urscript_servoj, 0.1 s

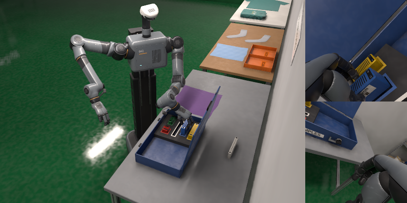R joints 56 118 -91 129 73 -14 22, 452 -423 150, 0 1 -100, 96 26 1, 44, tips 17 16 123, 26 77 125, 6 77 124, -13 40 67. L joints 33 -2 -34 74 -26 -104 76, 599 91 90, -6 19 -98, -70 -71 -9, 22, tips 16 -27 123, 25 -66 124, 6 -66 124, -13 -42 57. Torso joints 744. Base. Camera 1790 -505 1237, -77 24 -59, 31 95 -2
servoj([0.9751, 2.0611, -1.5965, 2.2512, 1.2827, -0.2514, 0.3805]) # right
rq_move(138) # right
set_thumb([0.017, 0.016, 0.123]) # right
set_index([0.026, 0.077, 0.125]) # right
set_middle([0.006, 0.077, 0.124]) # right
set_ring([-0.013, 0.040, 0.067]) # right
servoj([0.5678, -0.0312, -0.5911, 1.2888, -0.4620, -1.8181, 1.3296]) # left
rq_move(196) # left
set_thumb([0.016, -0.027, 0.123]) # left
set_index([0.025, -0.066, 0.124]) # left
set_middle([0.006, -0.066, 0.124]) # left
set_ring([-0.013, -0.042, 0.057]) # left
set_torso([0.744])
set_base([0.000, 0.000, 0.0000])

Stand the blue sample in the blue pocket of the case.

rq_move(137) # right
set_index([0.026, 0.077, 0.126]) # right
servoj([0.5604, -0.0328, -0.5951, 1.2701, -0.4633, -1.7973, 1.3431]) # left
rq_move(235) # left
set_thumb([0.019, -0.050, 0.115]) # left
set_index([0.024, -0.053, 0.120]) # left
set_middle([0.006, -0.054, 0.119]) # left
set_ring([-0.013, -0.041, 0.057]) # left
